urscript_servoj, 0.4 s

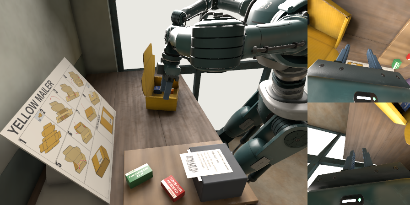R joints 100 54 -108 112 -94 80 -80, 441 -248 953, 9 -7 -99, 67 75 1, 24. L joints 95 45 -102 118 -101 81 -83, 422 167 950, 16 6 -98, -37 93 -1, 51. Torso joints 412. Base. Camera 314 782 1296, 20 -82 -53, -97 -22 -3
servoj([1.7474, 0.9480, -1.8780, 1.9565, -1.6477, 1.3883, -1.4035]) # right
rq_move(199) # right
servoj([1.6598, 0.7783, -1.7835, 2.0633, -1.7615, 1.4170, -1.4528]) # left
rq_move(136) # left
set_torso([0.412])
set_base([0.000, 0.000, 0.0000])

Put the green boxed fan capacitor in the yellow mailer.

servoj([1.7485, 0.9477, -1.8777, 1.9565, -1.6472, 1.3897, -1.4033]) # right
servoj([1.6765, 1.0990, -1.7965, 2.0283, -1.7180, 1.4143, -1.6469]) # left
set_base([0.000, 0.000, 0.0001])
